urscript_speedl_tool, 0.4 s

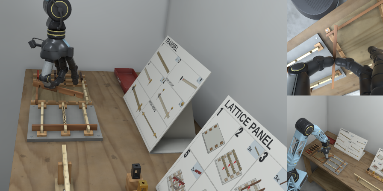R -259 503 1246, 0 100 -1, 34 1 94, 0, tips 0 -15 159, 30 95 176, 0 9 160, -30 95 176. Camera 569, 4 38 93, 99 -11 0

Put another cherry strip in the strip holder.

speedl(in_tool([0.058, 0.055, 0.000, 0.01, 0.02, 0.67]), a=5)
rq_move(255)
set_thumb([0.000, 0.000, 0.000])
set_index([0.000, 0.000, 0.000])
set_middle([0.000, 0.000, 0.000])
set_ring([0.000, 0.000, 0.000])
